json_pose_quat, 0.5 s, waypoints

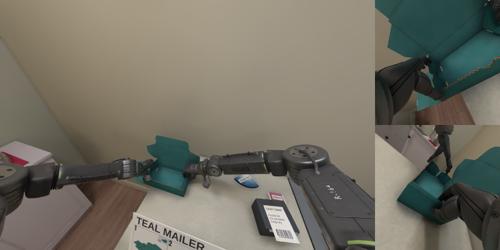R 534 -49 848, 9 16 -98, 49 85 18, 2, tips 13 31 103, 14 53 104, 5 38 53, -8 36 47, -19 35 43. L 565 157 856, 0 0 -100, -96 29 0, 81, tips 4 -10 106, 18 -110 89, 4 -113 91, -11 -111 88, -26 -105 70. Base. Camera 142 -9 1449, 83 -8 -55, -10 -100 0
{"right": {"position": [0.534, -0.049, 0.848], "rotation": [0.025, 0.259, 0.961, 0.088], "gripper": 0.002, "thumb": [0.013, 0.031, 0.103], "index": [0.014, 0.053, 0.104], "middle": [0.005, 0.038, 0.053], "ring": [-0.008, 0.036, 0.047], "little": [-0.019, 0.035, 0.043]}, "left": {"position": [0.565, 0.157, 0.856], "rotation": [0.002, -0.596, 0.803, 0.001], "gripper": 0.081, "thumb": [0.004, -0.010, 0.106], "index": [0.018, -0.110, 0.089], "middle": [0.004, -0.113, 0.091], "ring": [-0.011, -0.111, 0.088], "little": [-0.026, -0.105, 0.070]}, "base": [0.000, 0.000, 0.000]}

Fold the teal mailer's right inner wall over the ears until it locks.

{"right": {"position": [0.535, -0.047, 0.840], "rotation": [-0.009, 0.270, 0.962, -0.034], "gripper": 0.000, "thumb": [0.019, 0.060, 0.086], "index": [0.018, 0.026, 0.090], "middle": [0.005, 0.038, 0.054], "little": [-0.018, 0.035, 0.043]}, "left": {"position": [0.566, 0.157, 0.854], "rotation": [0.000, -0.596, 0.803, 0.004], "gripper": 0.068, "thumb": [0.004, -0.020, 0.106], "middle": [0.003, -0.110, 0.092], "ring": [-0.011, -0.110, 0.088]}}
